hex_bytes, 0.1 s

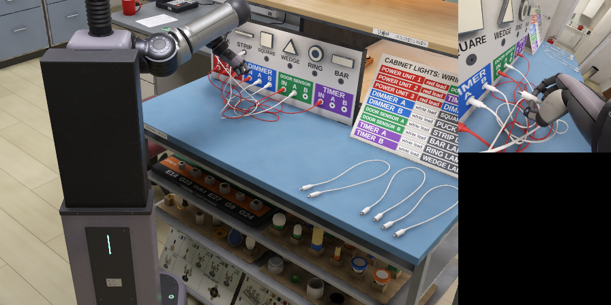R 60 810 1875, 34 89 30, 66 0 -76, 2, tips 14 28 90, 16 47 91, 5 38 52, -9 36 47. Base. Camera 1796, 1 52 85, 100 -1 0

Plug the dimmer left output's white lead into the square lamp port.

8E38298348137F67DFFFF8008008008057F37F9800800800800800800800800800
